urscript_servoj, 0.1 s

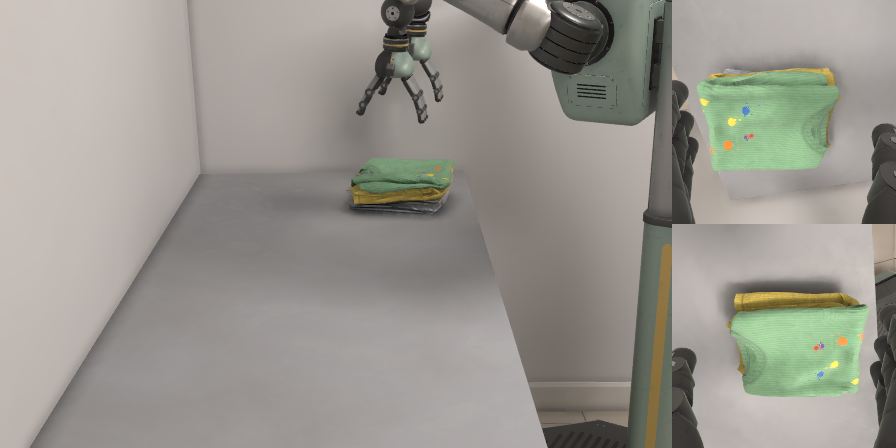R joints 113 28 -118 78 -74 22 -61, 640 -224 262, 6 3 -100, -95 -32 -6, 126, tips 0 -76 145, 23 74 147, 0 74 146, -23 74 147. L joints 116 7 -114 87 -71 23 7, 563 15 265, 6 2 -100, 95 31 6, 126, tips 0 76 145, 23 -74 147, 0 -74 147, -23 -74 147. Torso joints 780. Base. Camera -515 1925 763, 52 -79 -33, -84 -54 -3
servoj([1.9804, 0.4934, -2.0650, 1.3538, -1.2965, 0.3845, -1.0562]) # right
rq_move(0) # right
set_thumb([0.000, -0.076, 0.145]) # right
set_index([0.023, 0.074, 0.147]) # right
set_middle([0.000, 0.074, 0.146]) # right
set_ring([-0.023, 0.074, 0.147]) # right
servoj([2.0318, 0.1225, -1.9975, 1.5170, -1.2356, 0.4092, 0.1199]) # left
rq_move(0) # left
set_thumb([0.000, 0.076, 0.145]) # left
set_index([0.023, -0.074, 0.147]) # left
set_middle([0.000, -0.074, 0.147]) # left
set_ring([-0.023, -0.074, 0.147]) # left
set_torso([0.780])
set_base([0.000, 0.000, 0.0000])

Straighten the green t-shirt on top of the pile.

servoj([1.9716, 0.4882, -2.0641, 1.3510, -1.2913, 0.3800, -1.0520]) # right
set_thumb([0.000, -0.074, 0.146]) # right
set_index([0.023, 0.073, 0.147]) # right
set_middle([0.000, 0.073, 0.146]) # right
set_ring([-0.023, 0.073, 0.147]) # right
servoj([2.0234, 0.1144, -2.0024, 1.5027, -1.2317, 0.4072, 0.1148]) # left
set_thumb([0.000, 0.074, 0.145]) # left
set_index([0.023, -0.073, 0.147]) # left
set_base([0.000, 0.000, 0.0001])
